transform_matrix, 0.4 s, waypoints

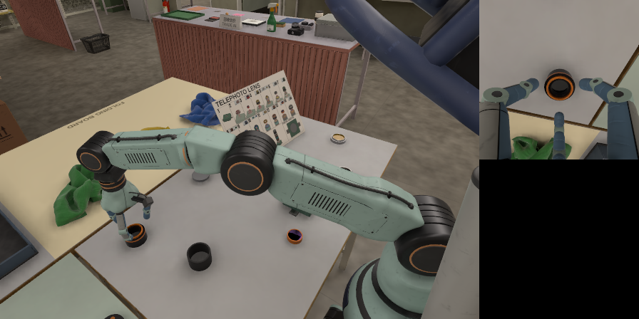R 616 274 69, -1 0 -100, 23 97 -1, 73, tips 0 -44 146, 38 22 146, -38 22 146. Base. Camera 38 500 701, 49 -62 -62, -80 -60 -4
matrix: -0.972 0.233 -0.009 0.616 0.233 0.972 -0.004 0.274 0.008 -0.006 -1.000 0.069; gripper: 0.073; thumb: 0.000 -0.044 0.146; index: 0.038 0.022 0.146; middle: -0.038 0.022 0.146
base: 0.000 0.000 0.000

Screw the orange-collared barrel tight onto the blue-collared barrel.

matrix: -0.978 0.208 0.003 0.619 0.208 0.978 -0.002 0.276 -0.003 -0.001 -1.000 0.024; gripper: 0.072; middle: -0.039 0.023 0.146
